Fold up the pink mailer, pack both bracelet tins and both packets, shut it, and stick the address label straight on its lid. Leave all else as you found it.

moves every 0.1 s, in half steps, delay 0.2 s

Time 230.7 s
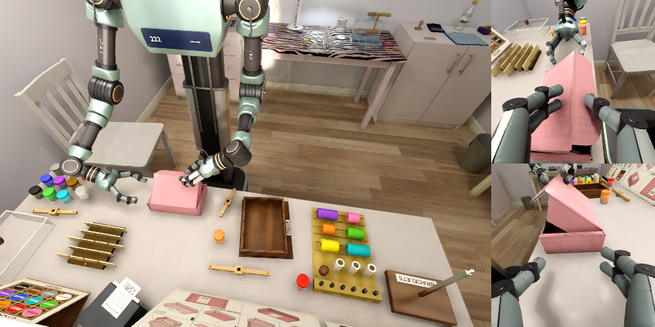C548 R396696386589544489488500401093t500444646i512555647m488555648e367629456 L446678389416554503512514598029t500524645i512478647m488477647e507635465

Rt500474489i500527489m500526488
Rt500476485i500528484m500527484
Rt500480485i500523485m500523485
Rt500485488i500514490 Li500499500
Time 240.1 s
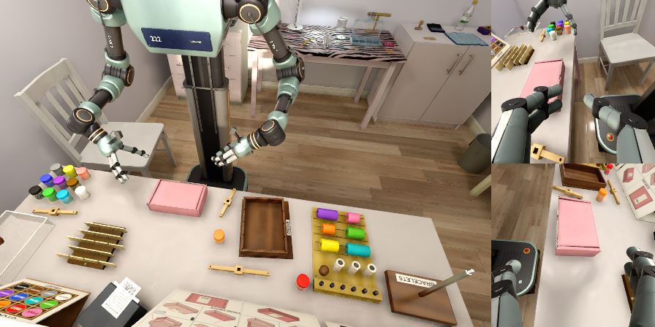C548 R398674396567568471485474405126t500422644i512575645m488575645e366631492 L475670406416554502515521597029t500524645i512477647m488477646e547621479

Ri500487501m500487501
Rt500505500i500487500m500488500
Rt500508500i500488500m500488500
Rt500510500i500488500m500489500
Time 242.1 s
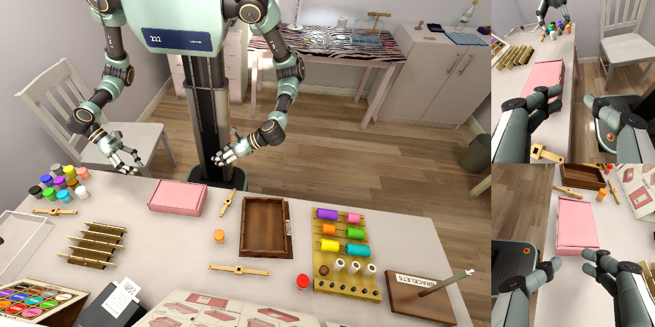C548 R398674396567568471485474405025t500476645i512518646m488518646e366631492 L475670406416554502515521597029t500524645i512477647m488477646e547621479

Rt500501500i500499500m500499500
Rt500498501i500504501m500504501
hold
Rt500498501
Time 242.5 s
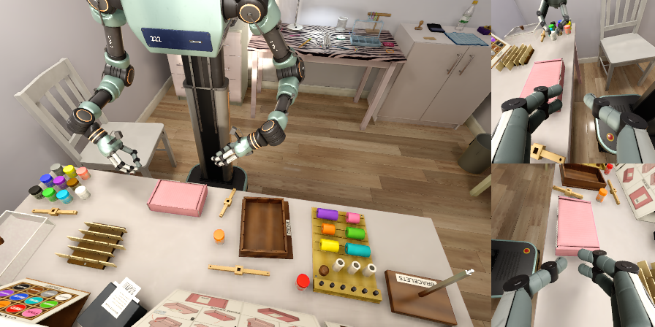C548 R398674396567568471485474405018t500481644i512516646m488516646e366631492 L475670406416554502515521597029t500524645i512477647m488477646e547621479

hold
hold
B500501501
B501508506
B504520516
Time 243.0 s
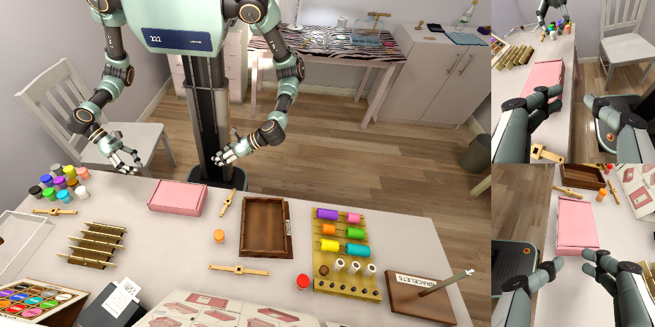C548 R398674396567568471485474405024t500479645i512520646m488520646e366631492 L475670406416554502515521597029t500524645i512477647m488477646e547621479

B506534527
B507546537
B508556545
B509563550
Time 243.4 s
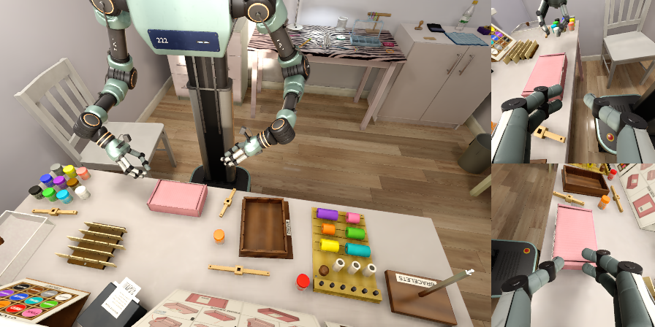C548 R415674389569568476492474404024t500479645i512520646m488520646e378631483 L491670405416554496509521597029t500524645i512477647m488477646e559621482

B509565552
B508564551
B508561549
B507554544
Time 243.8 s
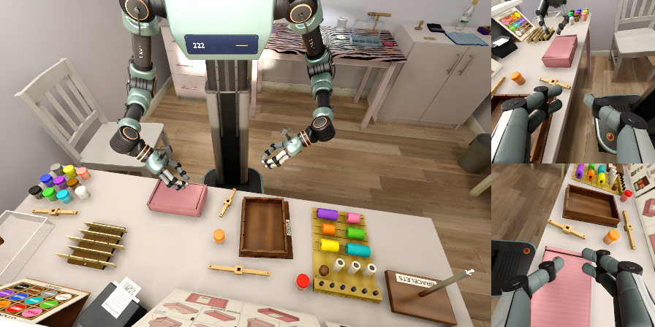C548 R457674378572569486506474404024t500479645i512520646m488520646e404631465 L530670404417553484494521598029t500524645i512477647m488477646e584621491

B506544537
B505532527
B504519516
hold
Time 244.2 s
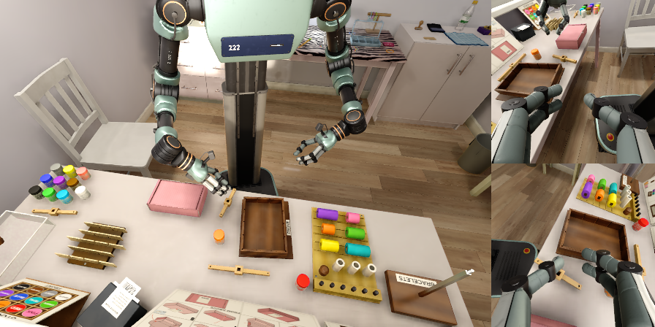C548 R488674374572569494517474405024t500479645i512520646m488520646e426631455 L558671409419553475483521596029t500524645i512477647m488477646e601621501

hold
hold
hold
hold
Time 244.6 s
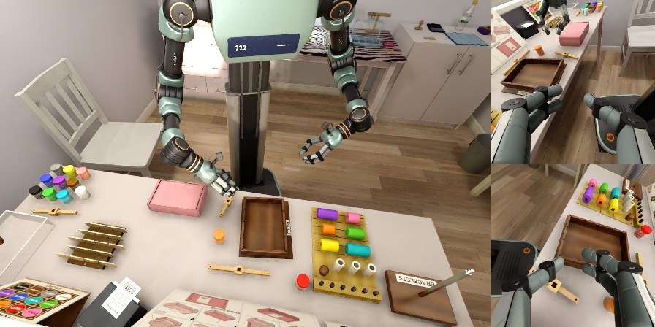C548 R489674374573568495518474405024t500479645i512520646m488520646e427630454 L559670409420554474483521596029t500524645i512477647m488477646e602621501

hold
hold
hold
hold
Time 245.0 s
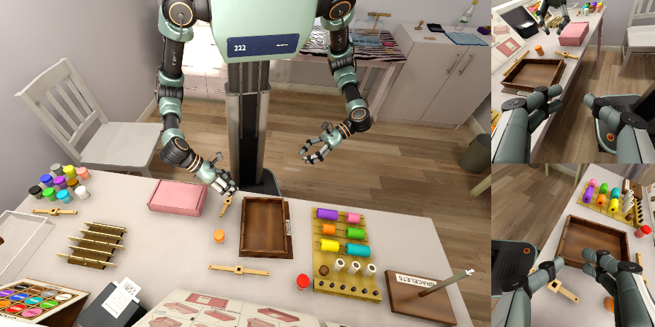C548 R490674374573569495518474405024t500479645i512520646m488520646e428631454 L559670409420553474482521596029t500524645i512477647m488477646e602621501

R480494483496510512500
R459492461492522525500
R439490439486534536500
R426492425481542542500
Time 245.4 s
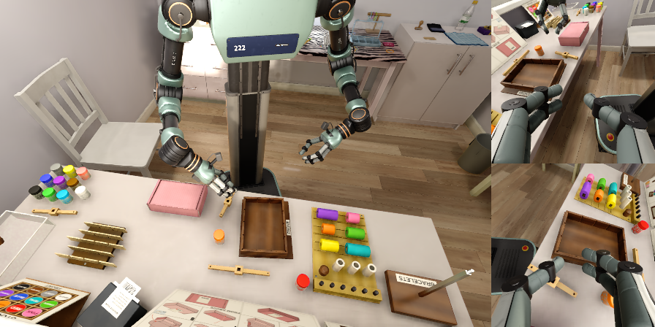C548 R485674370566574488513473405024t500479645i512520646m488520646e426630454 L559670409420554474483521596029t500524645i512477647m488477646e603621501

R416492418474548545500
R416496415471550543500
R415498413467550542500
R416498414465548541500
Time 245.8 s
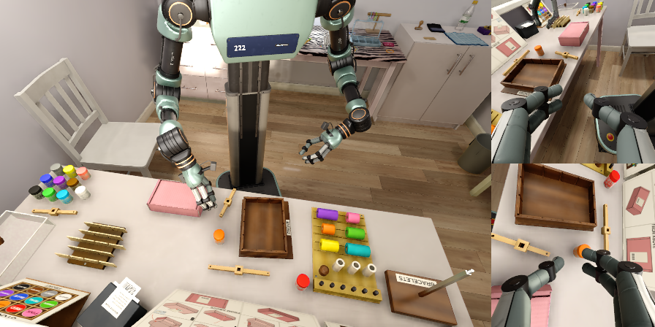C548 R471673355538584462495461408024t500479645i512520646m488520646e425630453 L559670409420554474483521596029t500524645i512477647m488477646e603621501

R415500413462550539500
R416502415459548535500
R416506415457546534500
R422510421458542532500
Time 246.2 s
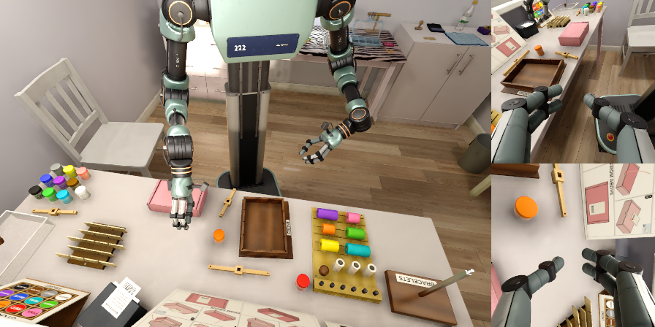C548 R450673334493574433479433429024t500479645i512520646m488520646e436633450 L559670409420554474483521596029t500524645i512477647m488477646e603621501

R432522431461536527500
R445534442464528522500
R450542449467524519500
R460540459474518516500
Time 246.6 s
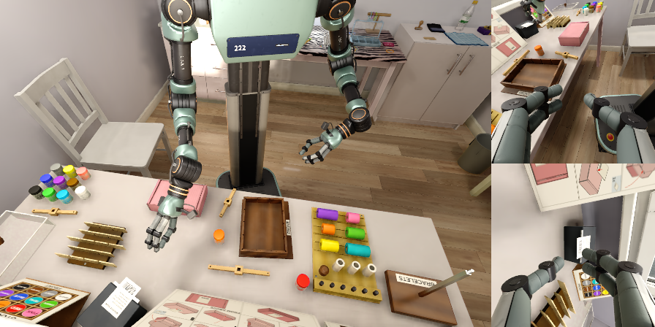C548 R434676318462549422478413456024t500479645i512520646m488520646e444634441 L559670409420554474483521596029t500524645i512477647m488477646e602621501

R473532470481512510500
R487518486488506505500
hold
hold
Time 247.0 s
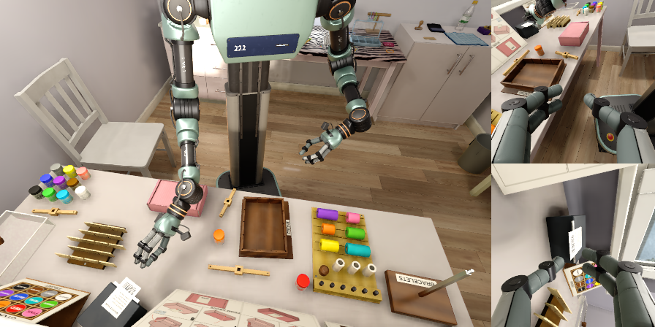C548 R428683311451534420482406471024t500479645i512520646m488520646e447633432 L559670409420554474483521596029t500524645i512477647m488477646e603621501

hold
R490506486t500501500
R481516467t500505498i500496499m500496499
R477518461t500503500i500497500m500497500
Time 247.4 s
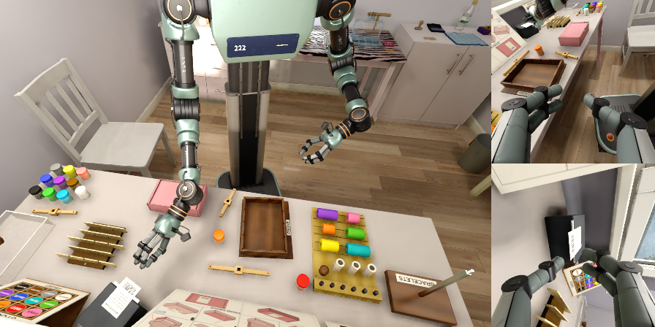C548 R428683311451534420482406471024t500479645i512520646m488520646e447633431 L559670409420554474483521596029t500524645i512477647m488477646e603621501

R480518465500498500500t500505499i500496499m500495499
R481512472t500512496i500491497m500490497
R482508477t500502500i500499500m500498500
R486508479t500496502i500502501m500503501
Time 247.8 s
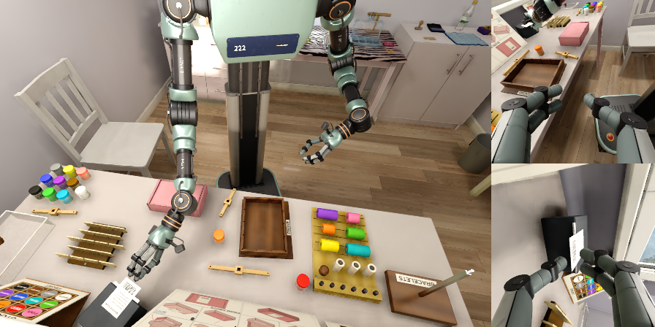C548 R423687303451534419483406471012t500486644i512515645m488514645e447630421 L559670409420554474483521596029t500524645i512477647m488477646e603621501

R490506481i500504502m500505502
R494504490
hold
R499498502
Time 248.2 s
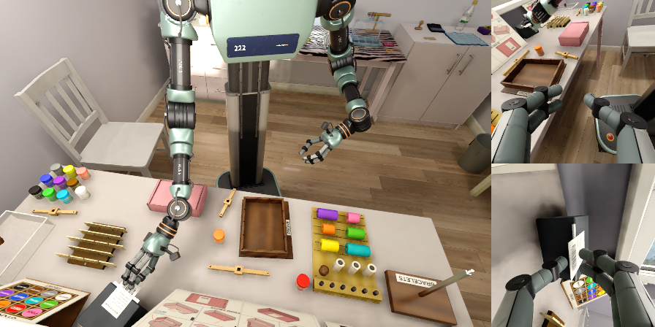C548 R421689299451534419483406471017t500483645i512516646m488516646e447628415 L559670409420554474483521596029t500524645i512477647m488477646e603621501

hold
Rt500504500i500496500m500496500
Rt500505500m500495500
Rt500505500i500495500m500495500
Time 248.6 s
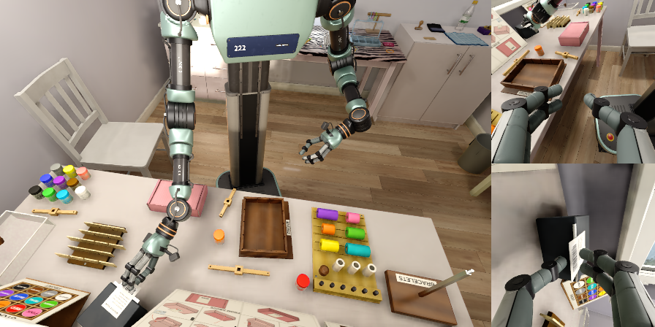C548 R421689299451534419483406471016t500483646i512516646m488516647e447628415 L559670409420554474483521596029t500524645i512477647m488477646e603621501

Rt500505500i500495500m500495500
Rt500505500i500495500m500495500
Rt500505500i500495500m500495500
Rt500505500i500495500m500495500
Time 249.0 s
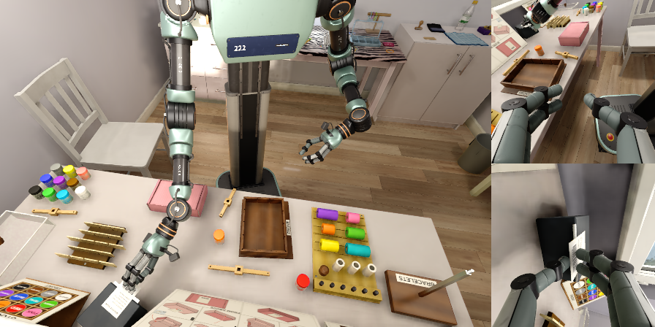C548 R421689299451534419483406471003t500489646i512510647m488510647e446628415 L559670409420554474483521596029t500524645i512477647m488477646e603621501

Rt500504500i500495500m500495500
Rt500503499i500498499m500498499
Rt500505497i500497498m500496498
hold
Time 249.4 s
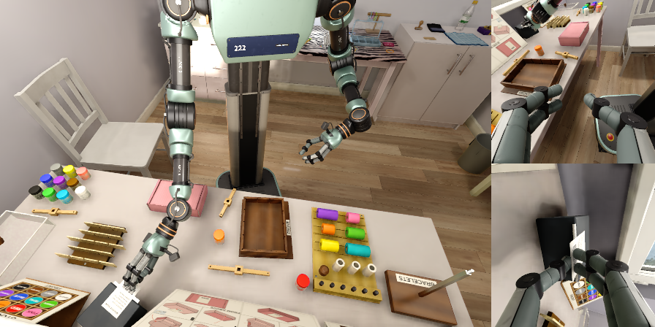C548 R421688299451534419483406471000t500492646i512507647m488507648e447628415 L559670409420554474483521596029t500524645i512477647m488477646e603621501

Rt500507497i500494498m500493498
hold
hold
hold
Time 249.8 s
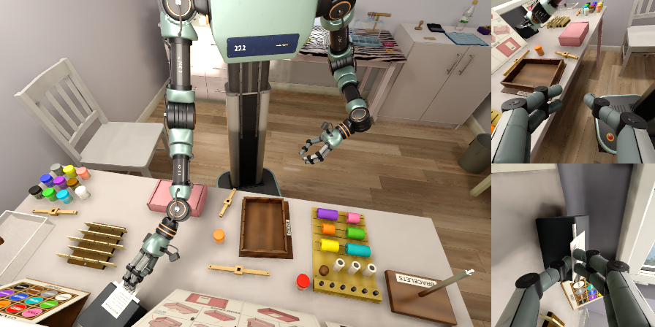C548 R421688299451534419483406471000t500493646i512507647m488507647e446628415 L559670409420554474483521596029t500524645i512477647m488477646e603621501

hold
hold
hold
R499496502
R500486500
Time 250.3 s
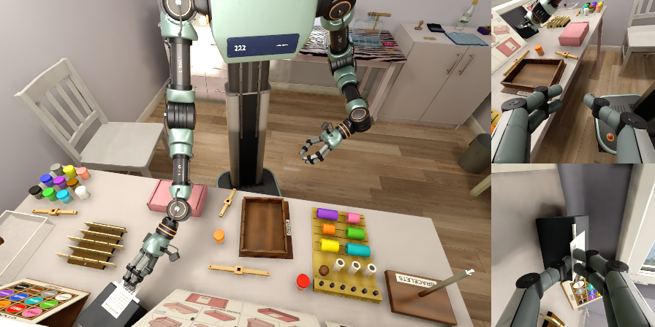C548 R421688299451534419483406471000t500493646i512507647m488507647e447628415 L559670409420554474483521596029t500524645i512477647m488477646e603621501

R499474502
R502466505
R505460512
R510456519500500500500
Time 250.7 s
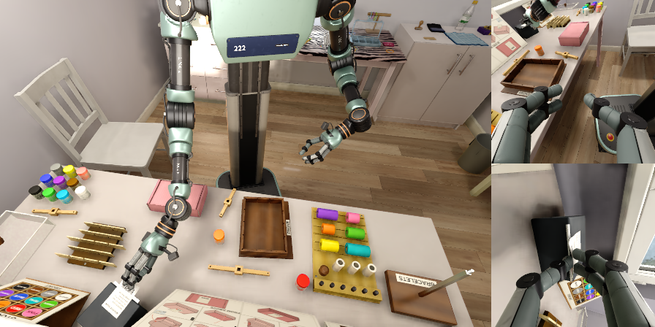C548 R421685299451534419483406471000t500493646i512507647m488506647e446629416 L559670409420554474483521596029t500524645i512477647m488477646e603621501

R513454527
R517460529
R514466525
R508480515
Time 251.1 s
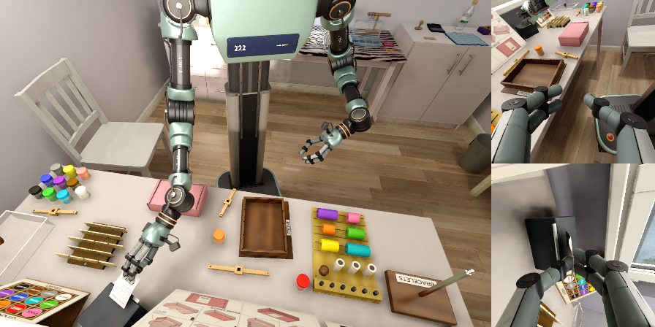C548 R424676304452534419482406471000t500493646i512507647m488506647e444632426 L559670409420554474483521596029t500524645i512477647m488477646e603621501

hold
hold
hold
hold
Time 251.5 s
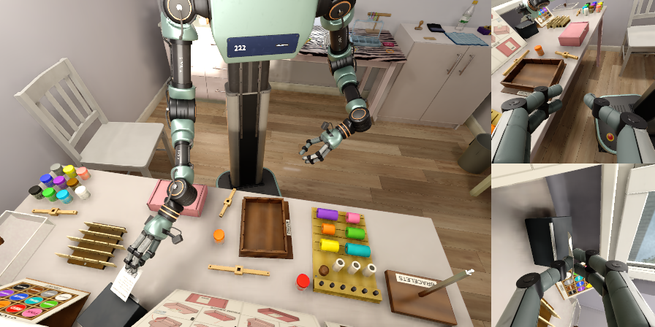C548 R425674306452534420483406471000t500493646i512507647m488506647e444632429 L559670409420554474483521596029t500524645i512477647m488477646e603621501

R502496526500496500500
R504494554500492500500
R504496588501488498500
R506494605501486498500
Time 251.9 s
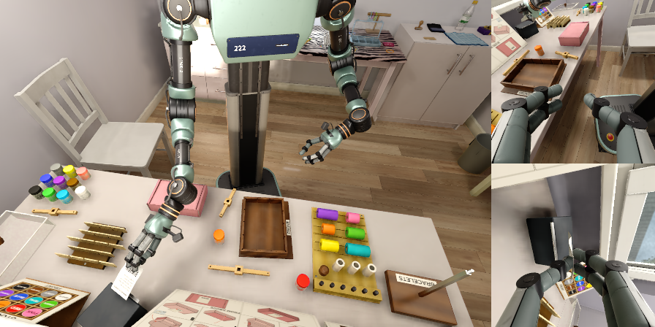C548 R426673310454534418483406470000t500493646i512507647m488506647e442633435 L559670408420554474483521596029t500524645i512477647m488477646e603621501

R507496616502484501500
R508498619500484500500
R510500620500484500500
R509498617500482500500
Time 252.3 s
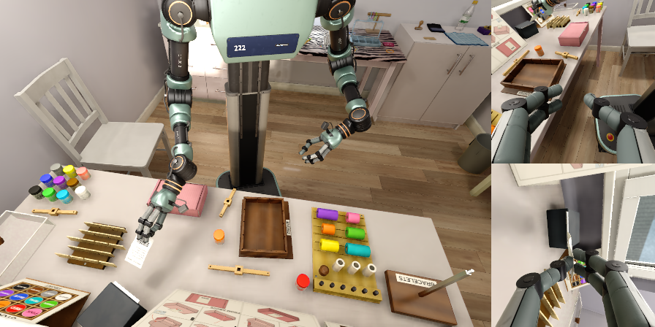C548 R427673333463536414486407467000t500493646i512507647m488506647e435632459 L559670409420554474483521596029t500524645i512477647m488477646e603621501

R509498617500482500500
R508500619498484499500
R509502617497484501500
R510504616497484501500
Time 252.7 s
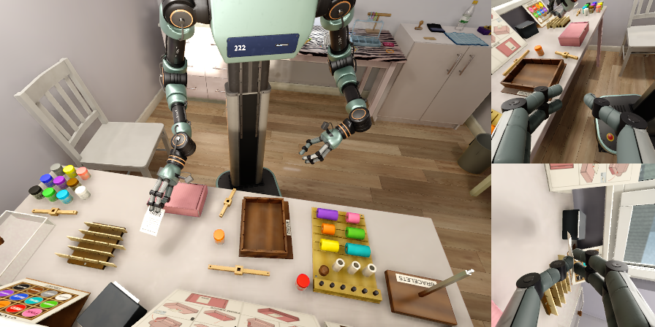C548 R430673357474536410490407466000t500493646i512507647m488506647e427623482 L559670409420554474483521596029t500524645i512477647m488477646e603621501

R509512604497484501500
R508522592498486499500
R506524571498490499500
R504520549500492500500
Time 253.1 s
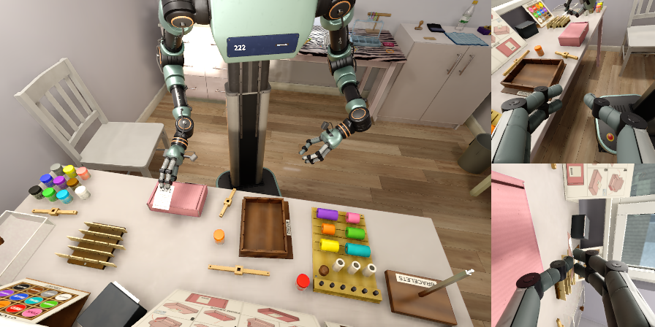C548 R432675380484535408494406466000t500493646i512507647m488506647e424611497 L559670409420554474483521596029t500524645i512477647m488477646e602621501

R501512523
R501504507
hold
Rt500505498m500494497
